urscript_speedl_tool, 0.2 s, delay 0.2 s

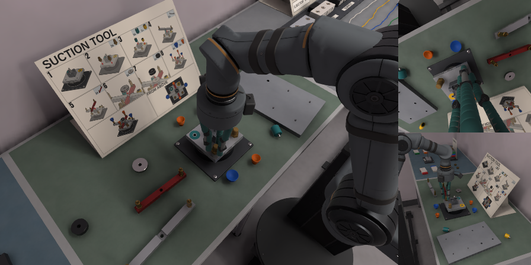R 46 589 370, 0 100 0, -44 0 -90, 22. Camera 675, 0 82 58, 100 0 0

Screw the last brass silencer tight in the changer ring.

speedl(in_tool([0.000, 0.000, 0.000, 0.00, 0.01, -2.05]), a=5)
rq_move(212)
